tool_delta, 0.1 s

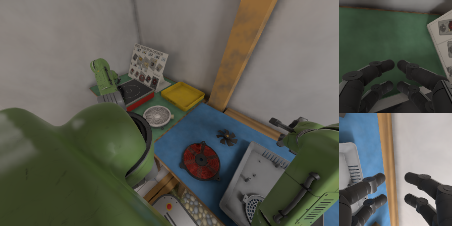R 439 339 223, 58 62 53, 45 -79 42, 27, tips 18 -22 146, 18 21 146, -18 21 146, -18 -21 146. L -428 464 796, -15 74 65, 81 -28 51, 3, tips 18 10 147, 18 -9 147, -18 -10 147, -18 10 147. Base. Head 48 46. Camera 558, 0 72 70, 100 0 0

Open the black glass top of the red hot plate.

R500501500500500500501t500500500i500500500m500500500r500500500 L499491516497496494501t500500500i500500500m500501500r500501500 B500500500
